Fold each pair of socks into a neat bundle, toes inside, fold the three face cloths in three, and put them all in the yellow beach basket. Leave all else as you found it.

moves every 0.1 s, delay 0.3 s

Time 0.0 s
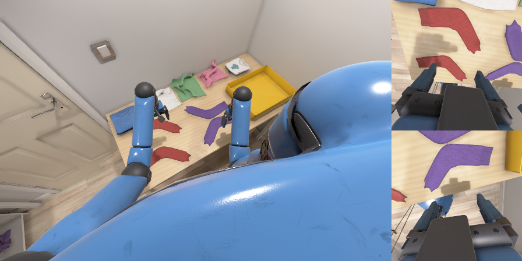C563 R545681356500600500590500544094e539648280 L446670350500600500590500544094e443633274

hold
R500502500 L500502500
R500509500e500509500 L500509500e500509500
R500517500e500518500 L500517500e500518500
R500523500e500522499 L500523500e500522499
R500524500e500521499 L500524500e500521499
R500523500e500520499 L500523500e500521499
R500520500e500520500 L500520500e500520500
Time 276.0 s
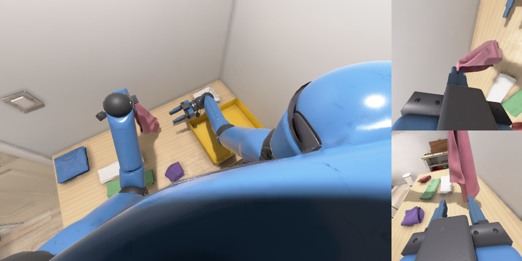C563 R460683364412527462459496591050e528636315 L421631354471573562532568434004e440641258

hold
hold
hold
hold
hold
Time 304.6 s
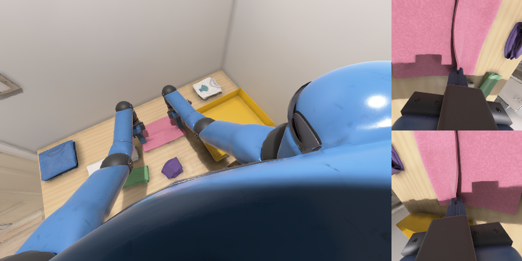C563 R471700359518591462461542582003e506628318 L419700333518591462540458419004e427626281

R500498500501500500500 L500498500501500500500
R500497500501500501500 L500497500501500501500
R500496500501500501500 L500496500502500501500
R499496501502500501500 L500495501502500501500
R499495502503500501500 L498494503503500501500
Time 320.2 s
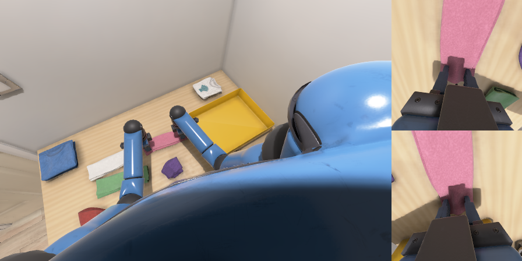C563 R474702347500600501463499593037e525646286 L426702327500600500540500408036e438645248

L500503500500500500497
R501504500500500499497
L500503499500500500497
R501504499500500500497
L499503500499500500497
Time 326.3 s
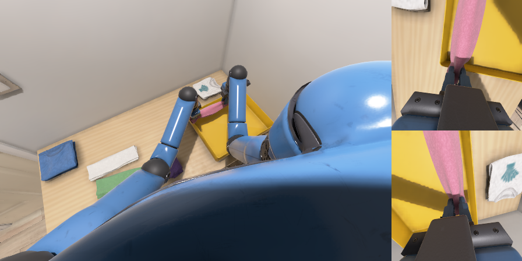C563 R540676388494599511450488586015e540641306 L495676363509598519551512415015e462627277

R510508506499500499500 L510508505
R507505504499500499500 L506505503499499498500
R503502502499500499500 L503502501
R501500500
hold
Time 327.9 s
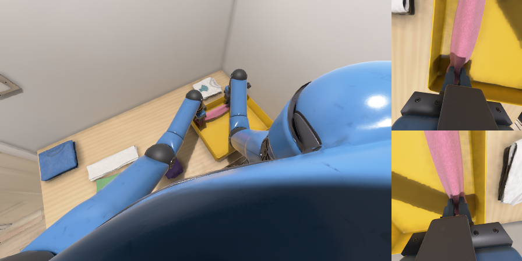C563 R546693393499600501449498586015e542638312 L501693367514598511552502415015e466617287

L500504500
hold
hold
R500500500
R500500500
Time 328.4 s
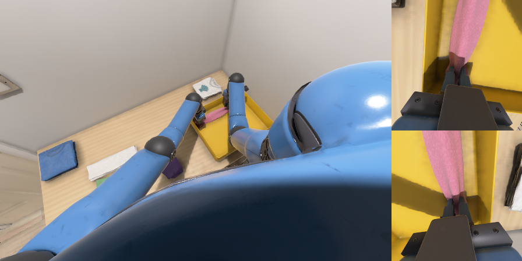C563 R546697393500600500449500586015e541637313 L501697367515599509552500415014e467613291

hold
hold
R500500500500500500537 L500500500500500500538
hold
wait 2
L500500499
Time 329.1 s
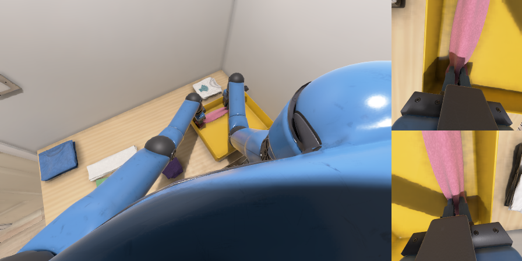C563 R546697393500600500449500586015e541637313 L501697367515598509552500415024e467612291

hold
hold
hold
hold
hold
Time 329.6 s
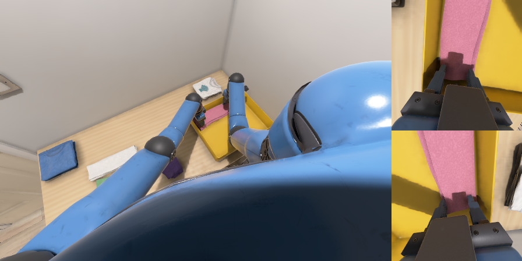C563 R546697393500600500449500586052e541637313 L501697367515599509552500415052e467613291

R500500500 L500500500
R500501500
L500500500
hold
hold
L500501499
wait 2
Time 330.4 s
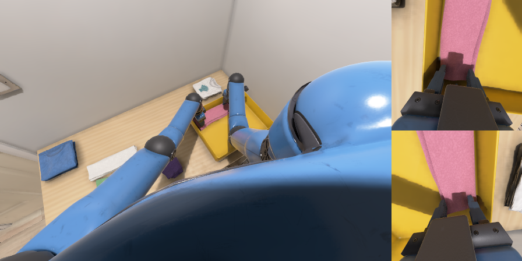C563 R546697393500600500449500586052e541637313 L501697367515598509552500415052e467612291

hold
R500491499 L500491500500500501497
R500482499501500501500 L500482500501500501500
R500476499502500501500 L500475499502500501500
R501473498502500501500 L500473498502500501500
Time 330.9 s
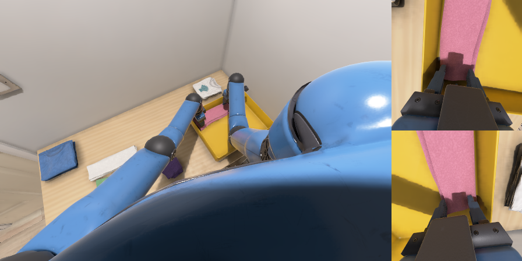C563 R546696393500600500449500586052e541637313 L501696367514599509552500415052e467613290

R501473498502500501500 L500473499502500501500
R500476498502500502500 L500476499502500501500
R495480496502500502500 L495480496502500502500
R489483493502501502500 L489483493502500503500
R481485488503501502500 L481486488502501503500
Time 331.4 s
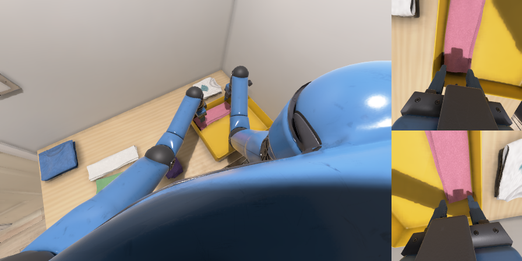C563 R546681392497600505449494586052e542638311 L501681366512598513552505415049e465620284

R475487484503500501500 L475487484502501503500
R471491481502500501500 L471490482502500503500
R469494480501501501500 L469494481501500503500
R469497481501501501500 L468498481499500503500
R469499482 L468500482
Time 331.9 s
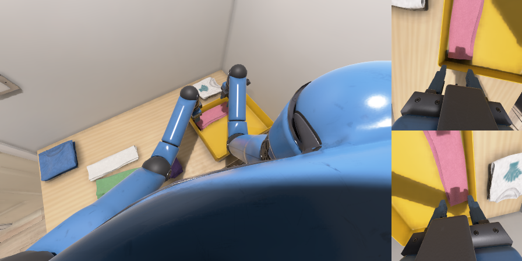C563 R535674385495599510450489586052e539642304 L491674359507598517551511415049e460630275

R466500480499500501500 L466500481499501502500
R463501478 L463500478499501502500
R461500476 L461501477498500503500
R460500475500501501500 L459501476498500503500
R458501475 L457501476498500502500
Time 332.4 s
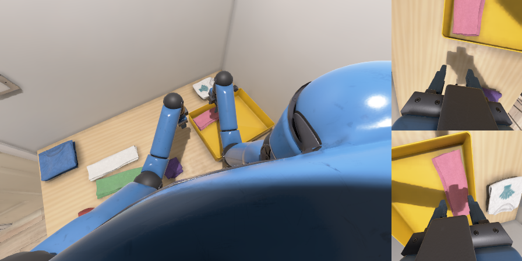C563 R514674373494599510451488586052e534645295 L469673347503599516550512414049e452638264

R456501474499500501500 L456501475498500502500
R455501474 L455501475498500503500
R455501474499500501500 L454501475499500503500
R455501474 L454501474499500503500
R454501474499501501500 L454501474498500502500
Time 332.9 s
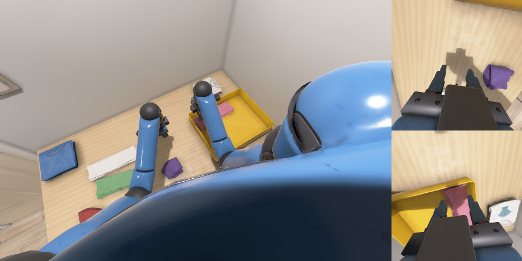C563 R493674360493599510451488587052e530646288 L448674334499599513549512414049e444643252

R454501475 L455502475498500502500
R455501476499500501500 L455502477498500502500
R456502477 L456502477
R457502478499500501500 L457502478499501501500
R459502479 L459502479
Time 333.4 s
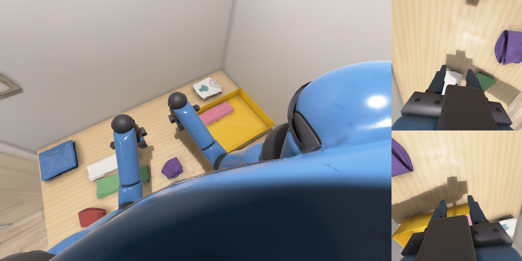C563 R466675344493599509452489587052e524645286 L420675319496599510549511413049e438646242

R460502481499501501500 L460502481499500501500
R461503482 L461504481498500501500
R461505483498500500500 L460506482
R459508482498500500500 L459508482498500500500
R458511482498500500500 L458511482498500499500
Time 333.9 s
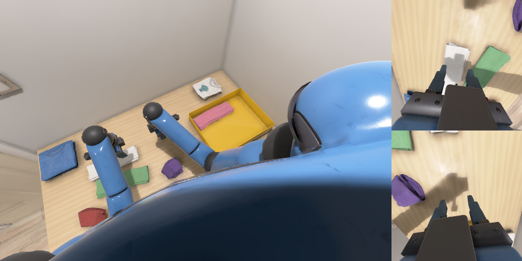C563 R443677333492599508453490588052e513643287 L398676308496600508548509413049e435647237

R458513482497500500500 L457513483497501499500
R459514482497501500500 L458514483497501500500
R462514483497501500500 L460514483497500500500
R465514485497500500500 L463514485497500499500
R468513487497500500500 L468513487
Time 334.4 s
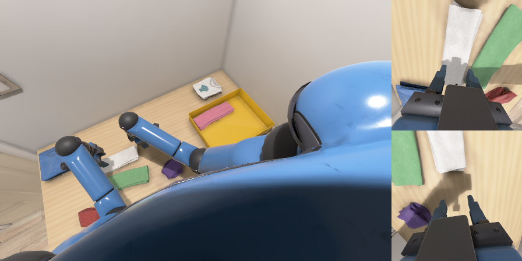C563 R422683324494600503454494589052e498636289 L377683299498600504547505412049e429646238

R473511489498500500500 L473512490498500500500
R480508492498500500500 L480509492498500500500
R486506495 L486506494
R493503498 L493502497499500500500
R499500499500500500500 L498500499
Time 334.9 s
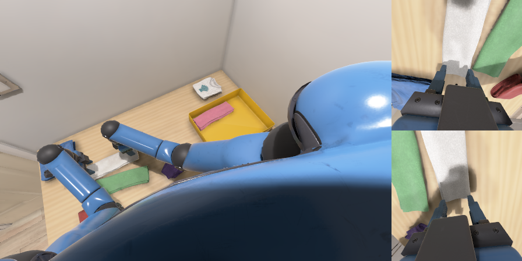C563 R406690317495600498454499589052e484627290 L360690292500600500547500412049e421644241

R501499500
hold
hold
R500500500
R500504500 L501503500
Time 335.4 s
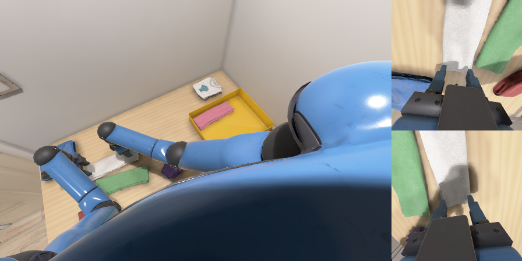C563 R404691316495600498454500589052e482625291 L358690291500600499547499412049e419643241

R500510499501500498500 L501510500
R501515499501500497500 L501516499
R501518499502500497500 L501518499
R500517500 L501516499
R500513500 L501513499
R500510500500500500500 L500510500
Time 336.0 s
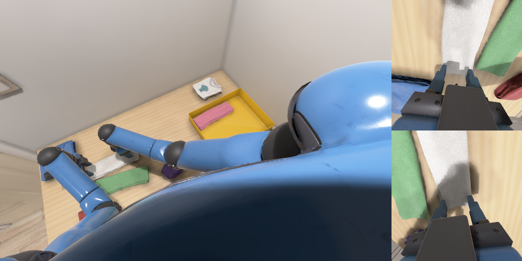C563 R404696316498600499454500589052e479623291 L358696291500600499547499412049e420644241

R500507500500500500497 L500508500
R501505500 L500505500
hold
R501504500
hold
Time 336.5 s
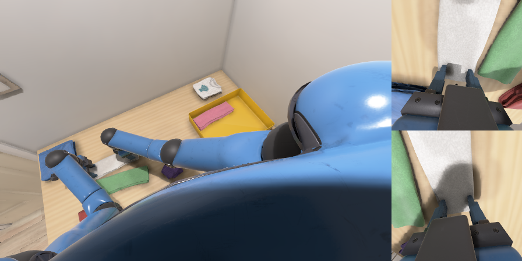C563 R404701316499600501454499589052e477621291 L358702291500600499547500412049e420644241

hold
hold
hold
R501504500499500499497 L500502500500500500497
hold
R501503500500500500497
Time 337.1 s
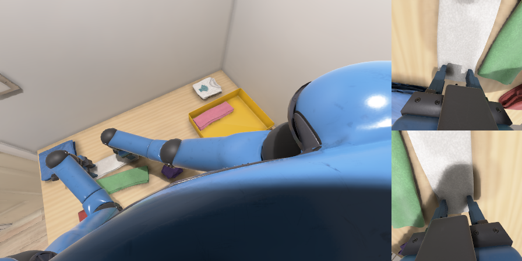C563 R404702316499600501454499589046e477621291 L358702291499600499547500412049e420644241

hold
R502503500500501499497 L500502500500500499497
hold
R501503500500500500497 L500502500500500500497
hold
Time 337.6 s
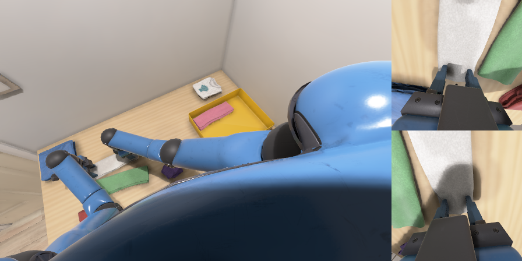C563 R404702316499600500454499589040e477620291 L358702291500600500547500412044e420644241

R501503501500500500497 L500502500500500500497
L500502500
R501503500500500499497 L500502500500500500497
hold
R501503500500500500497 L500502500499500499497
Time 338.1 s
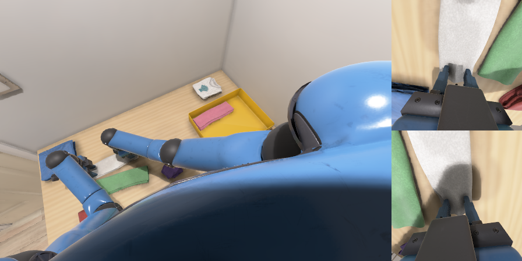C563 R404702316499600500454499589033e477621292 L358702291499600500547500412036e420644241

hold
R501503500500500500497 L500502500500500500497
hold
R502503500500500499497 L500502500500500500497
hold
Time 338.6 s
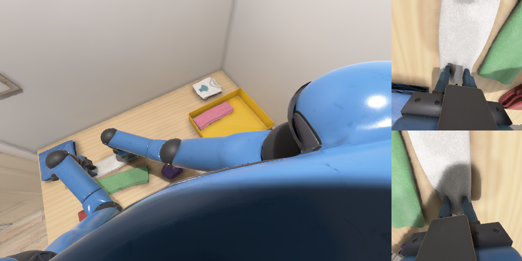C563 R404702316499600500454499589028e477621291 L358702291500600500547500412031e420644241

R501503500500500500497 L500502500500500500497
hold
R502503500500500499497 L500502500500500500497
hold
R501504500499500500497 L500502500500500500497
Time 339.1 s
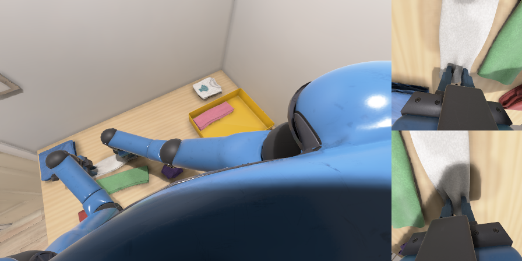C563 R404702316499600501454499589021e477621291 L358702291499600500547500412023e420644241

hold
R502503500500500499497 L500502501500500500497
hold
L499502500500500499497
hold
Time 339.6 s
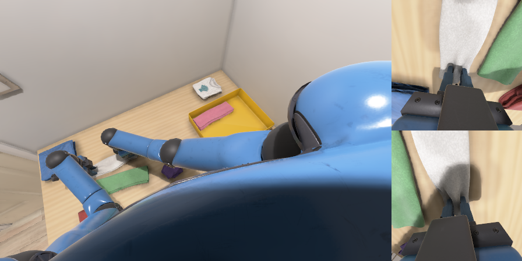C563 R404702316499600500454500589019e476620292 L358702291499600500547500412019e420644241

L500502500500500500497
hold
L500502500500500500497
hold
hold
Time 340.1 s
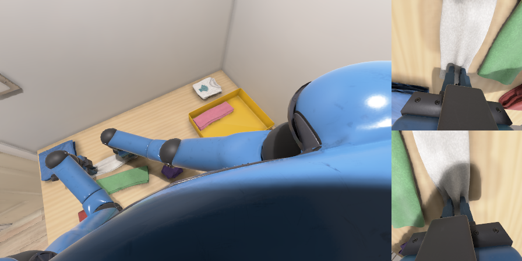C563 R404702316500600500454499589019e476620291 L358701291500600500547500412015e420644241

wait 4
R502495501500500501500 L500494500
R503486501 L501486501
R504478501500500502497 L503477502501500501500
R505472502500500503500 L505471502502500501497
R507470502501500503500 L506469502502500501500
R507470502501500502500 L507471503502500501500
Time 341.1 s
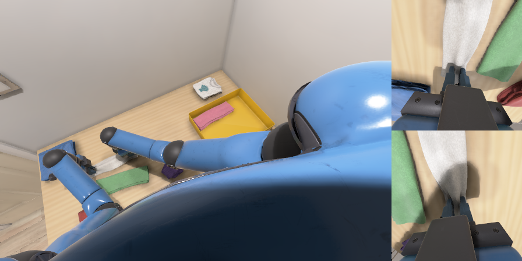C563 R405696316497600500454498589018e482625290 L359696291499600501547501412014e421644240

R508475503501500501500 L507475503
R508480504501500501500 L508480504501500500500
R511486505501500501500 L511486505502500501500
R515490507502500501500 L514490506
R521492508502500500500 L520491509501500500500
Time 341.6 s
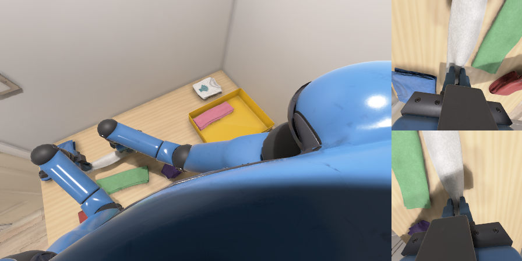C563 R409680318493600502454494589017e488630289 L364680293497600504547505412014e422644240

R525492510502500500500 L525492511502500500500
R530492513502500500500 L530493512502500500500
R535493515502500500500 L535493514502500500500
R539494516502500499500 L539493516503500500500
R541494516503500499500 L541494517
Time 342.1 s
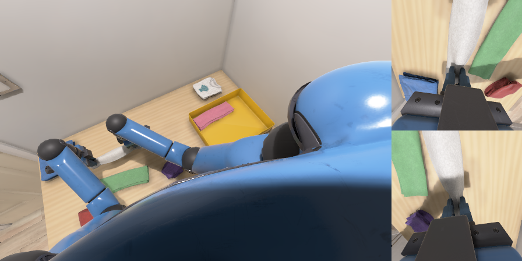C563 R421676323492599506454491588017e497636289 L375676298497600507547508412013e428646239

R543495517 L544495518502500499500
R546496519502500499500 L546495519503500499500
R547496520503500499500 L547496519
R548496519 L548497519502500499500
R548497519502499500500 L548497520502500498500
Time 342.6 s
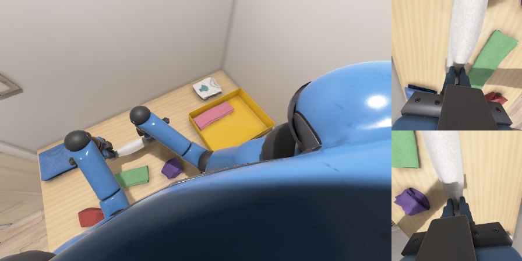C563 R444673333492599510454488588017e512643287 L398673308496599512547512412013e435647237

R547498519 L547497519502500498500
R545499518501500499500 L546498518
R544499517501500499500 L545499518501500498500
R543499517 L544500518501499497500
R544500517501500499500 L545500518
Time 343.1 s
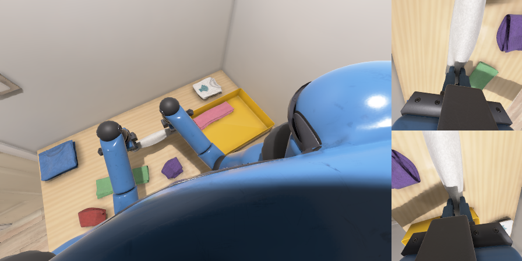C563 R470672343492599513453485587017e526646283 L424671318498599514547514413013e439647239

R546500518 L547500518501500497500
R548500518501499500500 L549500518500500497500
R549500518 L550500518500500497500
R550500518 L550500518500499496500
R549500518501499500500 L550500518499499496500
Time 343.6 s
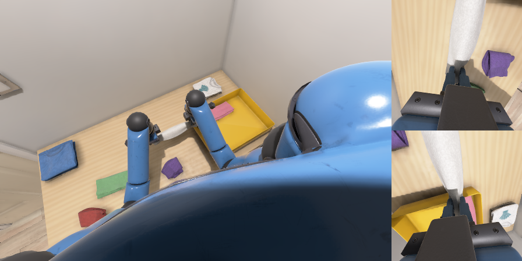C563 R498672354491599514452483586017e533647281 L453671329502599515548512413013e444645246

R548500517 L549500517499500496500
R546500516501499499500 L547500516500500496500
R543499515 L545499514499499496500
R540499513 L541499512499499496500
R537500511 L538500511500499496500
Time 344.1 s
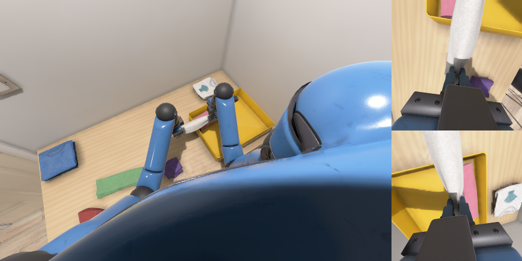C563 R525672364491598515451483585017e537647282 L479672338508599514550508414013e452641257

R534501509500499499500 L535501510500500496500
R533502508 L534502508499500497500
R533504507 L533504507499499497500
R532505506499500499500 L532505507500499496500
R529506505498500498500 L529506505500500496500
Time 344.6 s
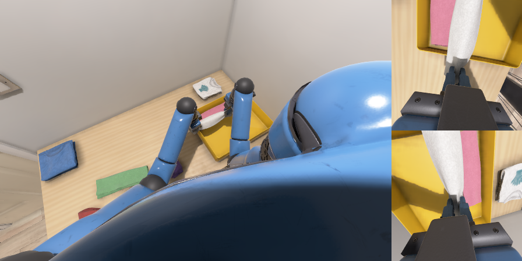C563 R543672369491599515450483585017e541646288 L498672343513598512551504414013e460636265

R525508504498500498500 L525508504499500497500
R518509502498500498500 L519509503
R512509501 L512509502
R506511500498500498500 L505511500500500499500
R501513499497500498500 L501513499
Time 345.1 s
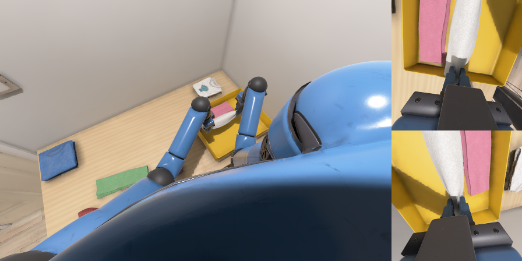C563 R557676372493599511450487585017e544645292 L513676346518598511552500415013e466632269

R499515500497500498500 L500516499
R500519499497500498500 L500519499
R500520499497500498500 L500520499
R500521499497500498500 L500520499500500501500
R501519500497500498500 L500519499
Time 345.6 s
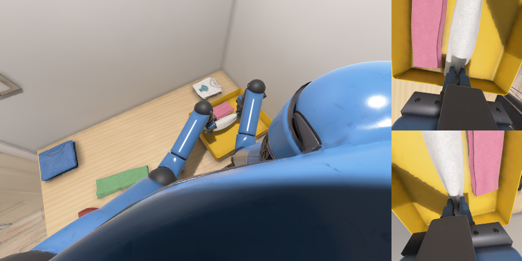C563 R559685372496600506449493586017e544645293 L514685346519598511552499414013e466632269

R500517500497500498500 L500517500
R500513500 L499514500
R500509499499500499500 L499510500
R500505499
hold
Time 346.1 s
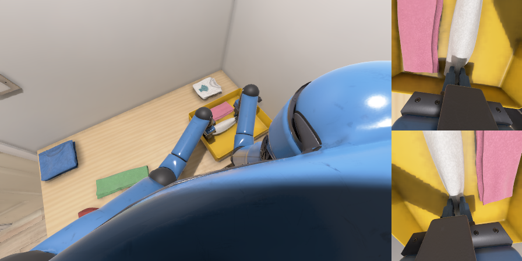C563 R559695372499600501449499586017e544645293 L514695345518598511552500414013e466632269

L500500499
hold
hold
hold
R500500500500500500535 L500500500499500500539
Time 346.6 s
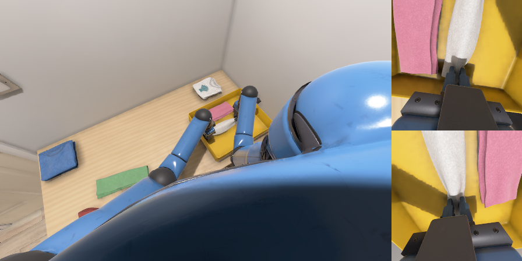C563 R559696372500600500449500586017e543645293 L514696345518598511552500414013e466632269

hold
hold
hold
hold
hold
hold
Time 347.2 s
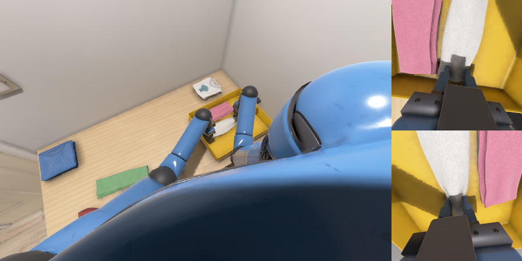C563 R559696372500600500449499586050e543645293 L514696345518598510552499414052e466632269

hold
R500500500
L500500500
R500501500 L500501500
L500501500
R500501500
L500500500
hold
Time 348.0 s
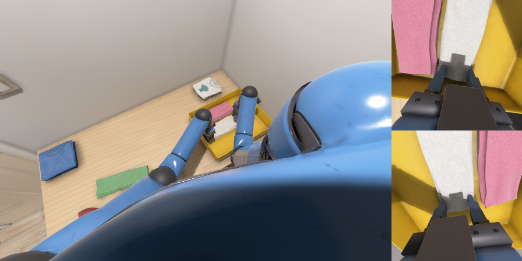C563 R559697372500600500449500586052e543645293 L514697345518598510552499414052e466632269

hold
R500491500501500501500 L500491500
R500482500503500502500 L500482500
R500475500504500502500 L500476500
R499472500504500502500 L499473500
R499474501504499502500 L499473501
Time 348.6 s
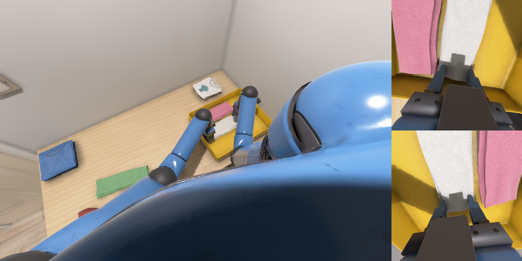C563 R559693372498600503449497586052e544645293 L514693345518598510552499414052e466632269

R498478501503500502500 L498477502
R492483500503500502500 L492483501500500501500
R484486499503500502500 L484487499
R474489496502500502500 L474489497501500502500
R466490494502500502500 L465490494501500502500
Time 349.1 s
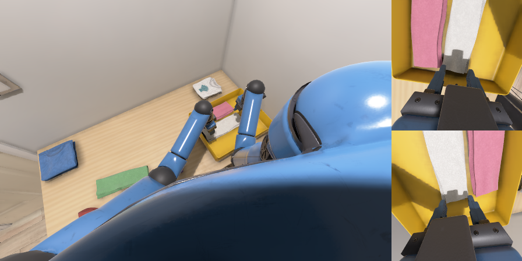C563 R558681372495599509449489586052e544645292 L513681346518598510552499415052e466632269

R462493491502501501500 L462493490500501502500
R461495488 L461496488500501503500
R463498485 L463498486501501503500
R464500483500501501500 L464500484501501503500
R463501481 L463501482500501504500
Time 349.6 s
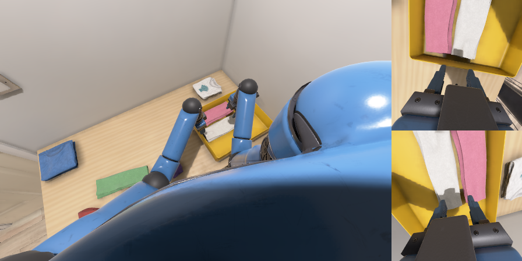C563 R542676369493599514450485585052e540647286 L497676343514598511551502414052e458637263

R462500480499501501500 L461501480500501504500
R460500479499501501500 L459501479501501503500
R458501477499501501500 L457501479501501504500
R458502476499501502500 L456501478501501504500
R458502475499502502500 L456502478501501504500
